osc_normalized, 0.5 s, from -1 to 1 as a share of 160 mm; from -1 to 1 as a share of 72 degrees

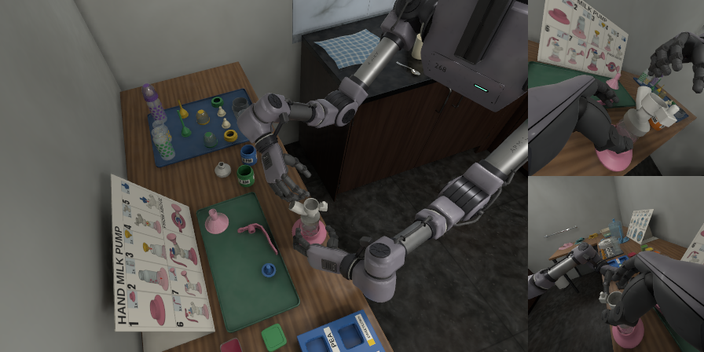R 575 -61 1044, -50 60 -63, 74 67 5, 56, tips 15 11 124, 24 82 125, 5 82 125, -14 82 121, -36 83 109. L 606 21 927, -41 -81 -42, -89 45 0, 70, tips 15 -4 124, 24 -89 125, 5 -90 125, -11 -40 66, -27 -37 59. Base. Camera 911 308 1733, -30 -53 -79, -82 57 -7

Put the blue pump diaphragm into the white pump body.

[0.000, 0.000, 0.000, 0.000, 0.000, 0.000, -0.17, 0.000, 0.000, 0.000, 0.000, 0.000, 0.000, 0.000, 0.000, 0.000, 0.000, 0.000, 0.000, 0.000, 0.000, 0.000, 0.005, 0.016, 0.138, 0.000, 0.000, 0.000, -0.47, 0.000, 0.000, 0.000, 0.000, 0.000, 0.000, 0.000, 0.000, 0.000, 0.000, 0.000, 0.000, 0.000, 0.000, 0.000, 0.000, 0.000, 0.000]
